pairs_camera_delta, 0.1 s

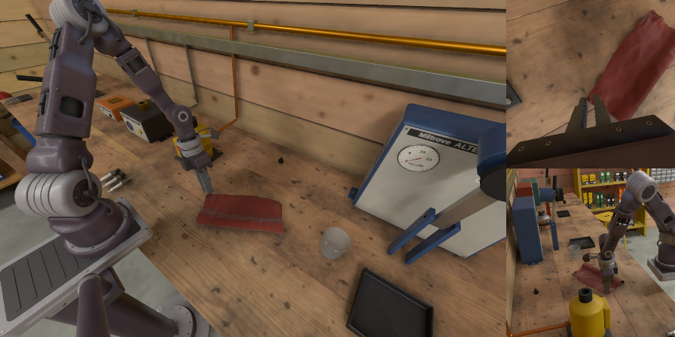R -157 68 648, 16 83 54, 66 31 -68, 16. Camera 531, 0 -73 -69

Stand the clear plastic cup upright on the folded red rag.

position x=+12 y=-24 z=-20 rotation rx=+0.3 ry=-2.1 rz=-1.0 grip=+5
